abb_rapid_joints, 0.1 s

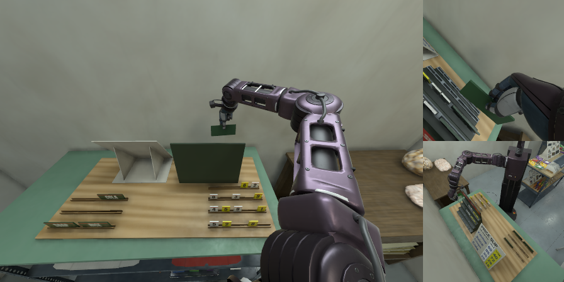R joints 119 63 -123 77 87 -66 41, 541 -434 317, -17 9 -98, 87 -46 -19, 0, tips 13 33 104, 19 45 105, 5 45 105, -8 36 47, -18 35 43. Torso joints 790. Base. Camera 120 -54 683, 63 -46 -63, -59 -81 0
MoveAbsJ [118.6,63.2,-123.4,76.5,86.8,-65.8,41.2], vmax, fine, tool0;
g_MoveTo 0.0;
Set_thumb [13.0,32.6,104.2];
Set_index [19.4,44.8,105.1];
Set_middle [4.7,44.9,105.0];
Set_ring [-8.1,35.7,47.3];
Set_little [-18.1,35.0,42.8];
Set_torso [790.1];
Set_base [0.0,0.0,0.0];

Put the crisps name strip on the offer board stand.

MoveAbsJ [108.6,62.4,-123.3,71.9,85.3,-59.7,46.5], vmax, fine, tool0;
Set_thumb [14.2,43.6,100.1];
Set_index [18.2,38.9,102.8];
Set_middle [4.6,40.9,103.2];
Set_ring [-8.2,35.0,47.9];
Set_little [-17.8,35.0,42.8];
